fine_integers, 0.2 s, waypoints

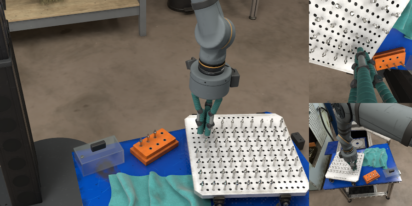R 426 -443 85, 0 1 -100, -59 -81 0, 7. Base. Camera 33 -1279 900, 23 75 -62, 96 -28 1
42633,-44273,8548,-29833,9705,65,679,0,0,0

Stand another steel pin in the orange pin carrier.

40715,-43707,9548,-29868,9555,72,2,-54,0,-2
